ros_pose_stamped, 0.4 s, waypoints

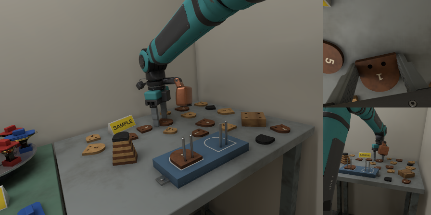R 792 288 13, 0 0 -100, 85 -52 0, 59. Camera 93 328 263, 96 -7 -28, -10 -99 -11
pose: {position: {x: 0.7920, y: 0.2882, z: 0.0129}, orientation: {x: 0.873, y: 0.488, z: 0.000, w: 0.000}}
gripper: {position: 0.0588}

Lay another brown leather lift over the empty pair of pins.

pose: {position: {x: 0.7626, y: 0.2747, z: 0.0625}, orientation: {x: 0.819, y: 0.574, z: -0.002, w: 0.000}}
gripper: {position: 0.0478}
